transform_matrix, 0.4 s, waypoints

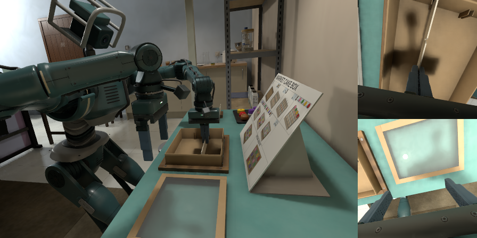R 397 -338 163, 0 0 -100, -1 -100 0, 110. L 481 -50 52, 0 -1 -100, -100 0 0, 1. Base. Camera 579 -797 373, -24 93 -29, 97 22 -9
right matrix: 1.000 -0.008 0.002 0.397 -0.008 -1.000 0.001 -0.338 0.002 -0.001 -1.000 0.163; gripper: 0.110
left matrix: -0.002 -1.000 0.002 0.481 -1.000 0.002 -0.006 -0.050 0.006 -0.002 -1.000 0.052; gripper: 0.001
base: 0.000 0.000 0.000

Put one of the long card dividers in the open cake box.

left matrix: -0.002 -1.000 0.003 0.481 -1.000 0.002 -0.006 -0.050 0.006 -0.003 -1.000 0.035; gripper: 0.000
